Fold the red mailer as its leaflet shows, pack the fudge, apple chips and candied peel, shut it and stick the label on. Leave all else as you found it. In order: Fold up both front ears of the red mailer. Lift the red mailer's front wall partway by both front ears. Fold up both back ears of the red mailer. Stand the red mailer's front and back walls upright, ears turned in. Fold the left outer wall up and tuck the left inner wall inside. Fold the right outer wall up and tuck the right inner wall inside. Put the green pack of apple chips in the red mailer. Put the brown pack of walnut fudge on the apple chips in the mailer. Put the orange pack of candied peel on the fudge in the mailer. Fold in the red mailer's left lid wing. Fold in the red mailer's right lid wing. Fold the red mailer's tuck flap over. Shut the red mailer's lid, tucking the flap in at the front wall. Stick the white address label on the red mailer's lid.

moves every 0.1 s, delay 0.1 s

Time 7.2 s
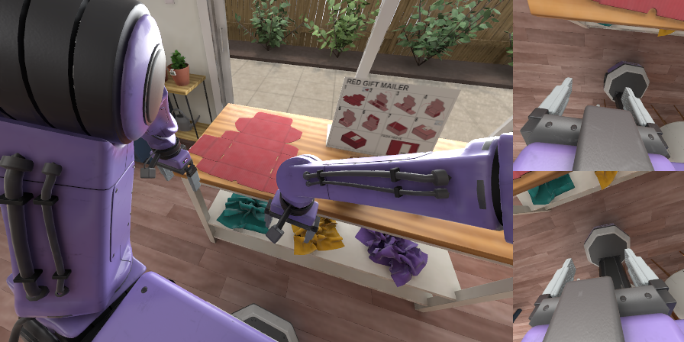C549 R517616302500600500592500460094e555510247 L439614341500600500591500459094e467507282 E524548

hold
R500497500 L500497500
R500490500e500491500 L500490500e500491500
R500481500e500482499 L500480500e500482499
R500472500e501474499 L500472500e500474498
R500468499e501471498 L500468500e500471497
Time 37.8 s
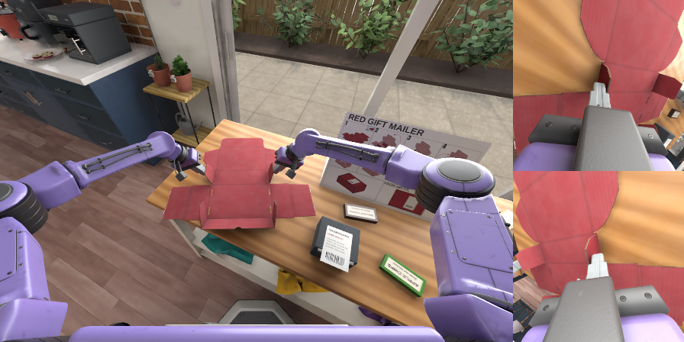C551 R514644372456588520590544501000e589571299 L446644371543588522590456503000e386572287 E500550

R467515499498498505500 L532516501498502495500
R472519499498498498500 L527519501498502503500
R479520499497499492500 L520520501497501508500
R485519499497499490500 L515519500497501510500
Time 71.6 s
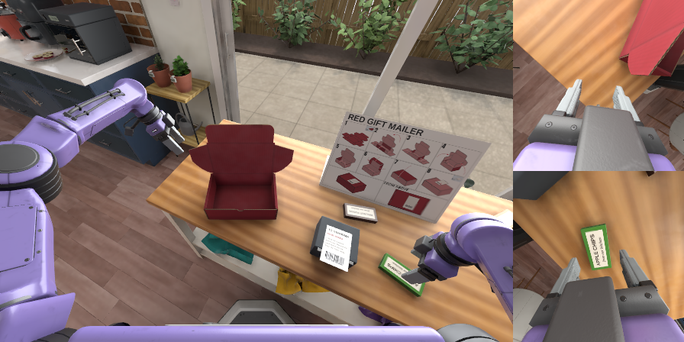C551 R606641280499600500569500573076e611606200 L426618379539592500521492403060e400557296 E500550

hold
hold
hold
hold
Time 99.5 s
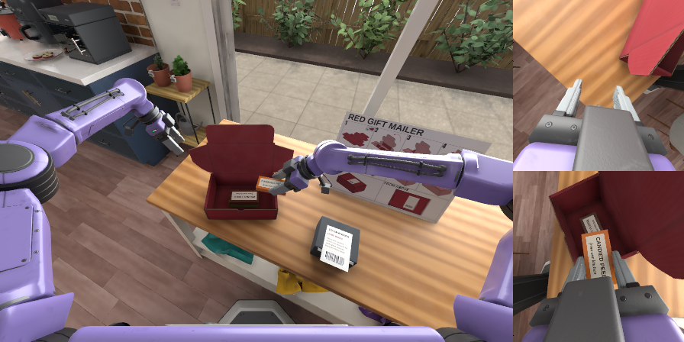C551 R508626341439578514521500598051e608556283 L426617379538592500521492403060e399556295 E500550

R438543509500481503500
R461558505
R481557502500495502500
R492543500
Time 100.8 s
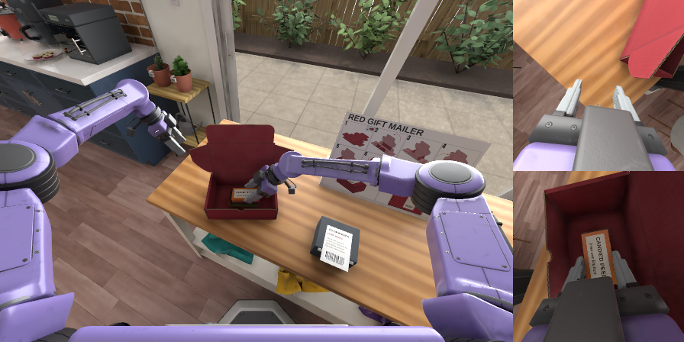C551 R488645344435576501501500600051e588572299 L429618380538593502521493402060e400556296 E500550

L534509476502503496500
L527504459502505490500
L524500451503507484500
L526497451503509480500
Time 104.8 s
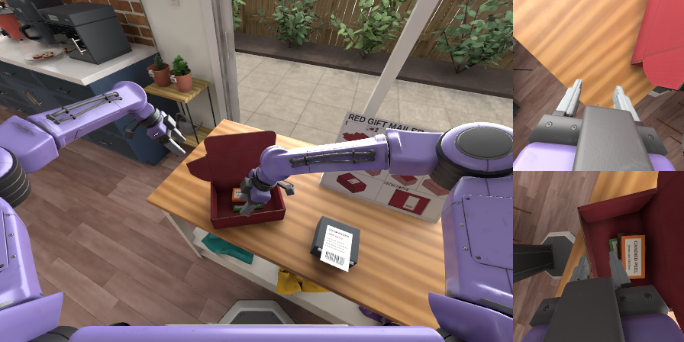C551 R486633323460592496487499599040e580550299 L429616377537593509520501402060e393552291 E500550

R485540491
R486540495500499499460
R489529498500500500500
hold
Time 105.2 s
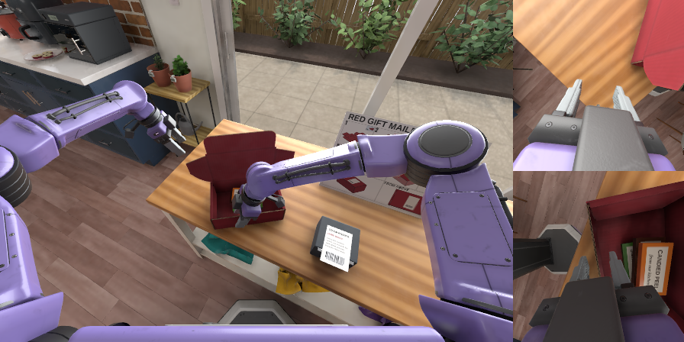C551 R481645318466594495484500599028e571553302 L428616377536593509520501402060e393552291 E500550

hold
hold
hold
hold
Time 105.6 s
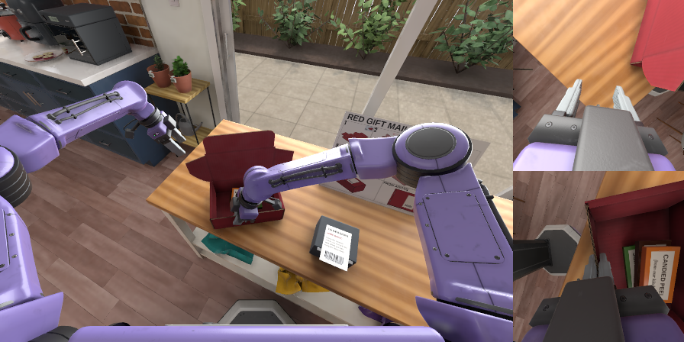C550 R480648319466594495485499599007e568554304 L428616377536593509520502402060e393552291 E500550

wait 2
L499501501
R498506500
R499502501499500500500
R496500505499503500500
R492499511500507500500
R488500517500511500500
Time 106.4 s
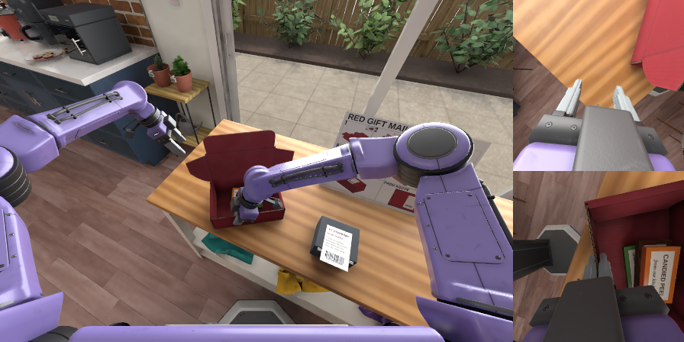C551 R480647319466594495485500599007e569554303 L428616377536593509520501402060e393552291 E500550

R487500519501512500500
R489502516501510501500e489502502
R492505510501507501500
R496507505
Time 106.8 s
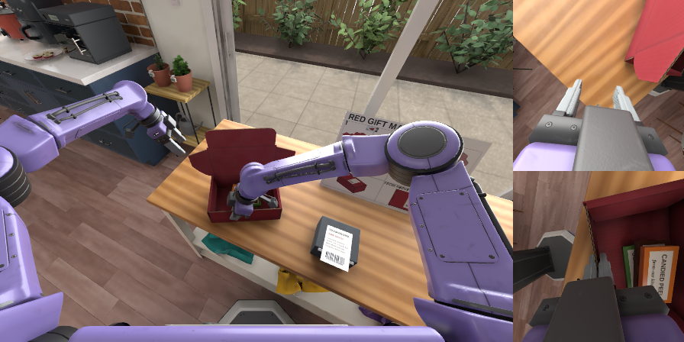C551 R476647323466594499496500600007e565553303 L429616377536593509520501402060e393552291 E500550

R498507503500502500500
hold
hold
hold
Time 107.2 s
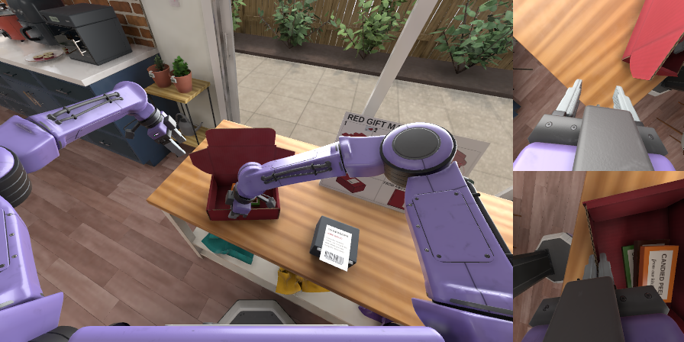C550 R475648325466594500499500600007e563554304 L428616377536593509520502402060e393552291 E500550

L507508502500498500500
L514514502501497500500
L524517499
L528516493500499499500
L525512480500501497500e488500490
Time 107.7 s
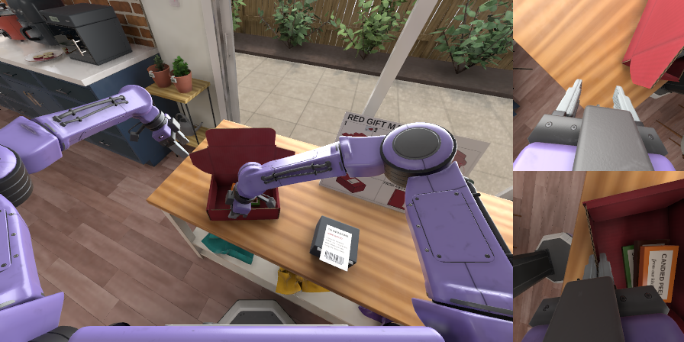C550 R475648325466594500499500600007e563554304 L432619377536593510523502403060e393552292 E500550

L520508467501504493500
L516505460502505490500
L516503461503507487500
L521502467502507485500
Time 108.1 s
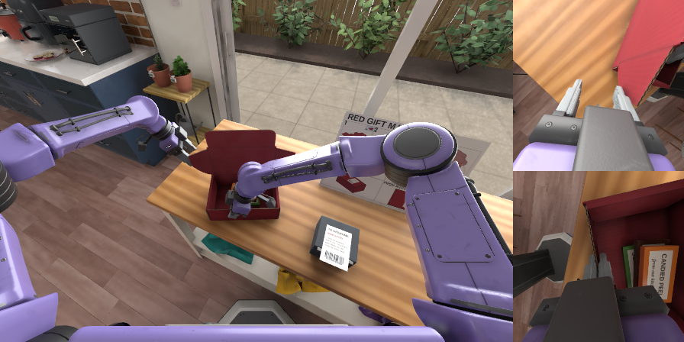C550 R475647325466594500499500600007e564554304 L439621369541591511520502402060e388552287 E500550

L524500476502507485500
L519499485501505488500
L511499493
hold
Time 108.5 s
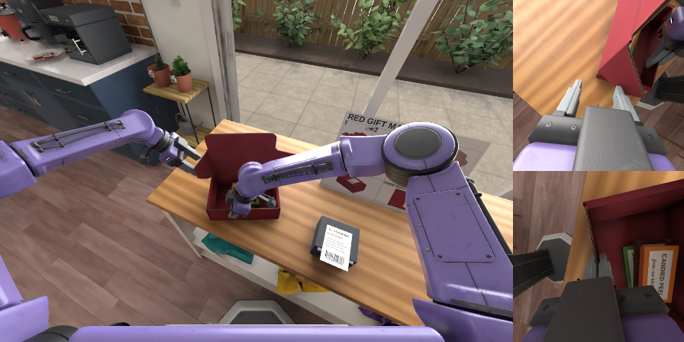C550 R475647325466594500499500600007e564554304 L446622359554583510514503401060e381555281 E500550

hold
hold
hold
L513497498499504493500
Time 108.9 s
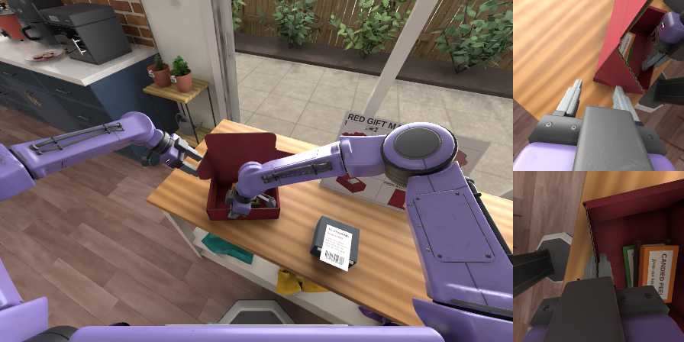C550 R475647325466594500499500600007e564554304 L447622359557582510513503401060e380555281 E500550

L527493496500509486500
L539489500500512479500
L542488507500513476490
L540488514500511475500
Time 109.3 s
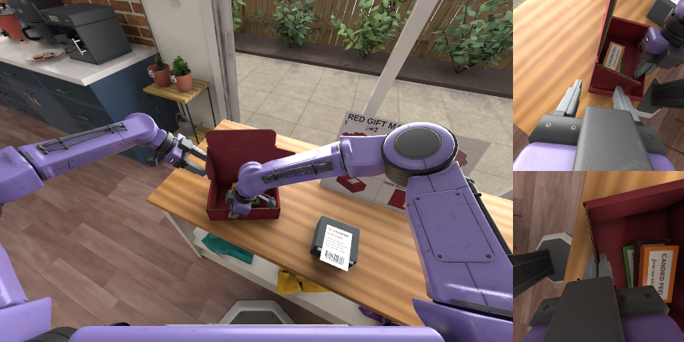C550 R475647325466594500499500600007e564554304 L455619358568573504504502400060e381558282 E500550

L534490517500509477500
L523494514500505483500
L512497509500503490460
L504500505500501496460
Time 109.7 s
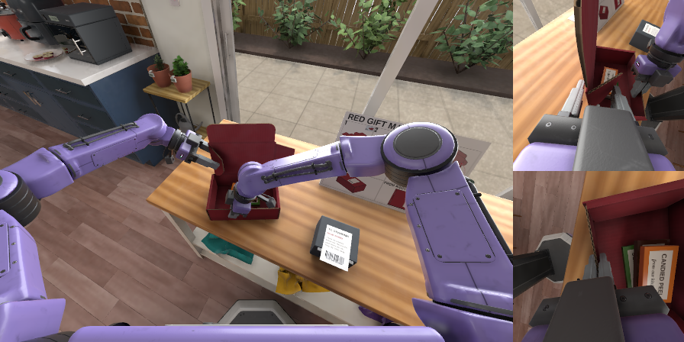C551 R475647325466594500499500600007e564554304 L465616361583556497495502400035e386565289 E500550

L501501502500500499490
L500501502500499500495
L500501501500499500495
L500501502500500500495
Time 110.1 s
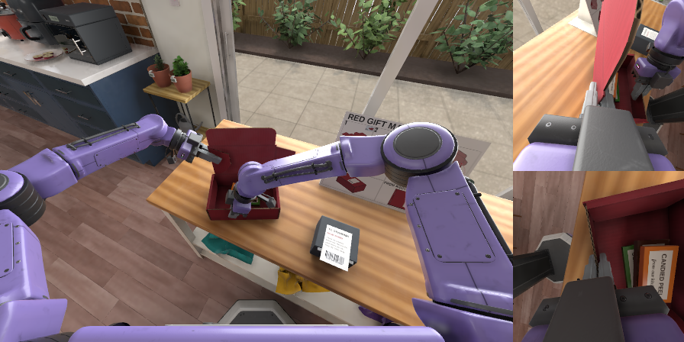C550 R475647325466594500499500600007e564554304 L466616362584554497495502400008e387566290 E500550

hold
hold
hold
R499507501500500500521
hold
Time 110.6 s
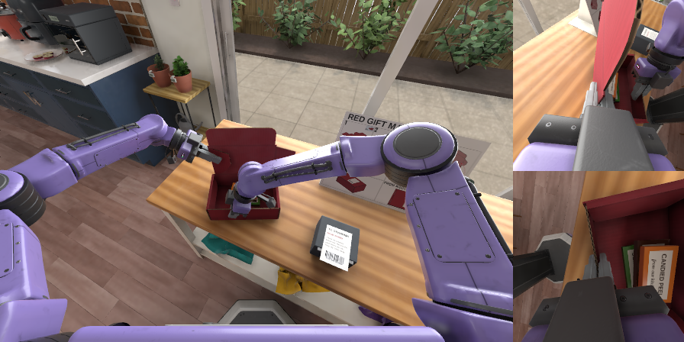C550 R475647325466594500499500600007e564554304 L466616362584554496495502400008e387566290 E500550

hold
hold
R502496499
R509477499
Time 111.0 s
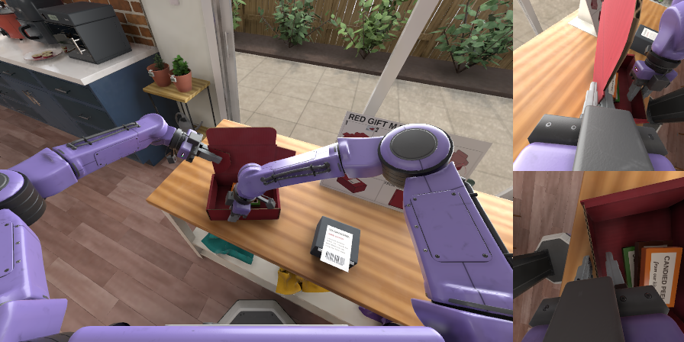C551 R475649325466594500499500600028e563555304 L466615362584554496494501400008e388566289 E500550

R518456500500500500532
R531442502501500500500e540468484
R542442505502501500500e550471480
R555455510504503500500
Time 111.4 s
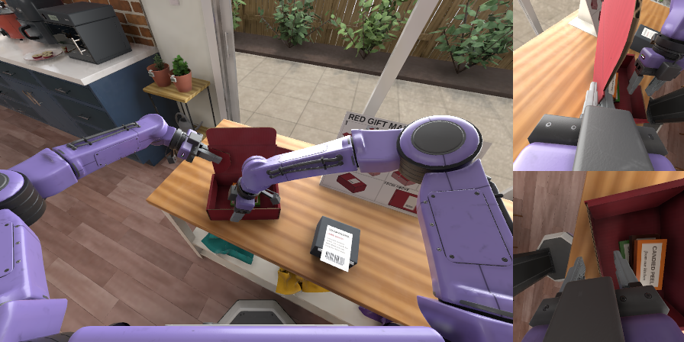C551 R480639325465594501499499600060e569548301 L466616362584554496494502400008e388566289 E500550

R565469515506505501500 L500501499
R572480518507506501500 L500502496505500500500
R575484519507507501500e562496464 L500502491511500500500
R576486520508507500500e561502461 L500503487516500500500
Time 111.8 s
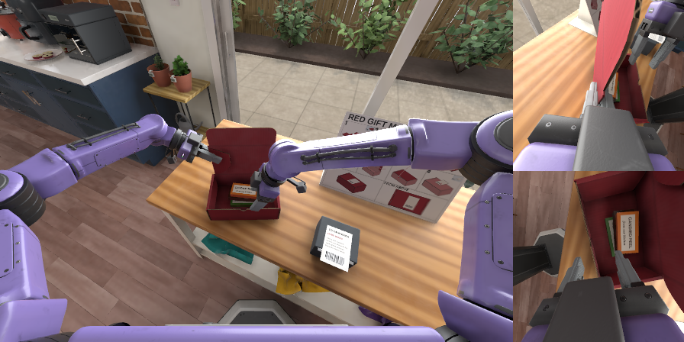C551 R498627329465593507504493600060e587542293 L466616362584554497494503400008e387566289 E500550

R577486520508507500500e558508458 L500503486517500500500
R577487520508507500500e555512455 L500503490513500500500
R576487522508507500500e549515455
R569487531507507500500e537516464
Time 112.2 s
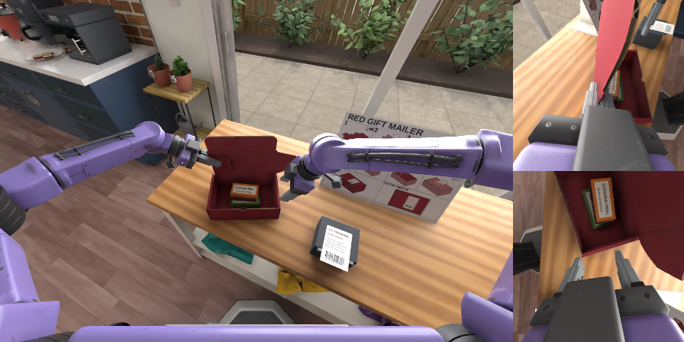C551 R522622335465592518511485598060e606543280 L466616358584554506495519402008e381566283 E500550

R559487542506506499500
R540487557
R523486568
R509487575
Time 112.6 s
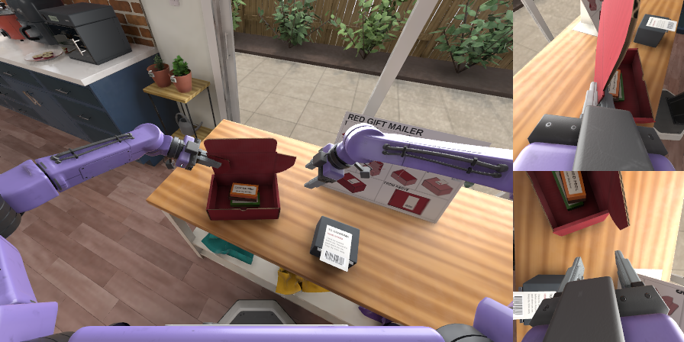C551 R541618346466590527518478596060e614547272 L466616357584554507495521402008e380566282 E500550

R503487574e465504540
R500491555
hold
hold
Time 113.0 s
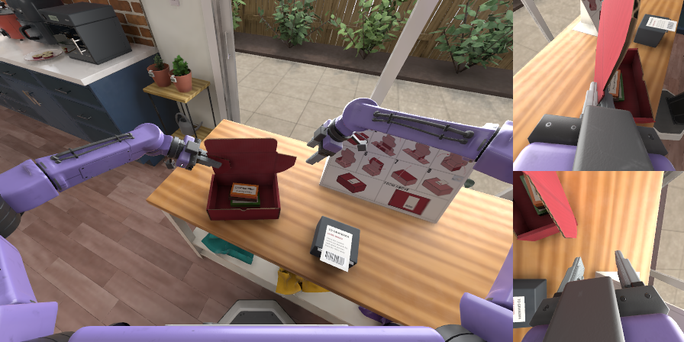C551 R544614368467591527518478596060e605547283 L466616357584554507495521402008e380566282 E500550

hold
hold
R499500501
R493503505
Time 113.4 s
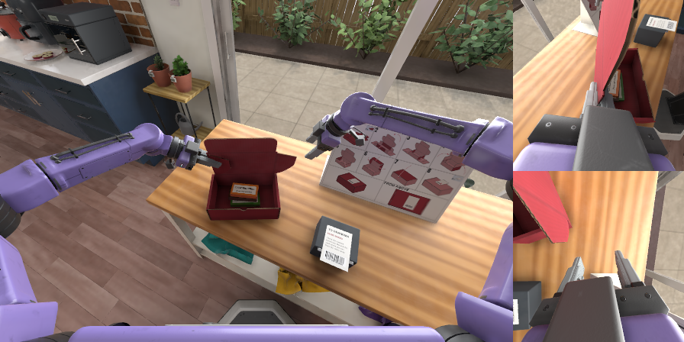C551 R544613371467590527518478596060e604548285 L466616357584554507495521402008e380566282 E500550

R482509512498500501500
R472514513
R466516507498500501500
R468515492499499502500
